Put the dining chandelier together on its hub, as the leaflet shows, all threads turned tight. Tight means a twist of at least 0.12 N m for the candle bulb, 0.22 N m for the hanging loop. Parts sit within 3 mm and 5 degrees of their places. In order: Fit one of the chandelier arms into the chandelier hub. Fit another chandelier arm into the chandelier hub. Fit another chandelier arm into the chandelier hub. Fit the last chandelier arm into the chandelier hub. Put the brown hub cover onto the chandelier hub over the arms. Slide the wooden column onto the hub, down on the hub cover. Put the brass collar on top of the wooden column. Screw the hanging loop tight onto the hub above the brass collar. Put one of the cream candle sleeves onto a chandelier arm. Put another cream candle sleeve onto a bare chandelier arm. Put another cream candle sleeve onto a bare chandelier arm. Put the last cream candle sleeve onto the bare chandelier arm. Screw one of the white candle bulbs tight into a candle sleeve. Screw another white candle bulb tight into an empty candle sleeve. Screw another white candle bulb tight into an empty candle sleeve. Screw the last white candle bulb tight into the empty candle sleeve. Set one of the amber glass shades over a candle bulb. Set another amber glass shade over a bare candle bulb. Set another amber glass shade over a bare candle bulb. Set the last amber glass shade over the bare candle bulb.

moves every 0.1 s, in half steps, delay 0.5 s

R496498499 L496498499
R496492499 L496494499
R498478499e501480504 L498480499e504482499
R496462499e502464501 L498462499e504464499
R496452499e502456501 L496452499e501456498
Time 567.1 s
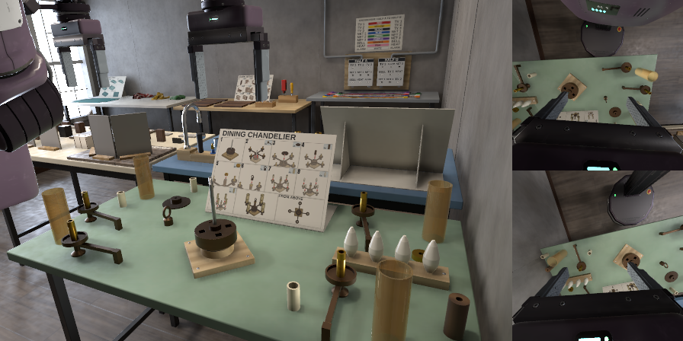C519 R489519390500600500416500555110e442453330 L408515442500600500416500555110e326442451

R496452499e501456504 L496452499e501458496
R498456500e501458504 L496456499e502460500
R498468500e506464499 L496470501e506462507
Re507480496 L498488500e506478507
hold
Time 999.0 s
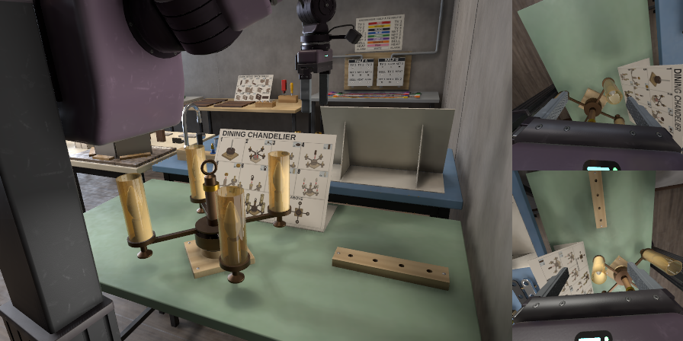C519 R534535456500600500452500412110e550454384 L430536498500600500574500567110e357449495

hold
R499500496
hold
hold
hold
hold
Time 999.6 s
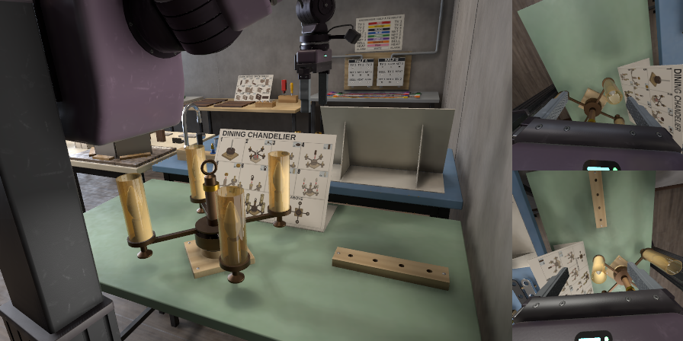C519 R534535456500600500452500412110e550454385 L430536498500600500574500567110e357449495

hold
hold
hold
hold
hold
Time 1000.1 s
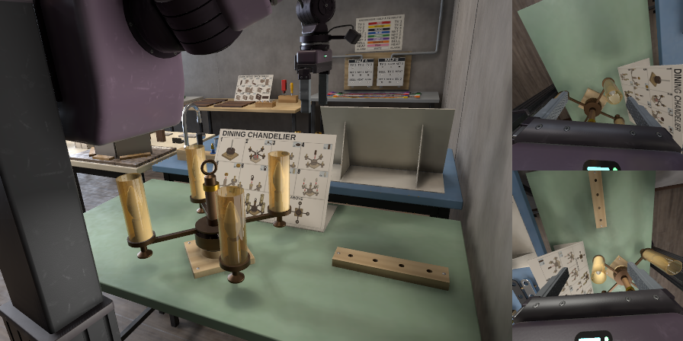C519 R534535456500600500452500412110e550454385 L430536498500600500574500567110e357449495

done
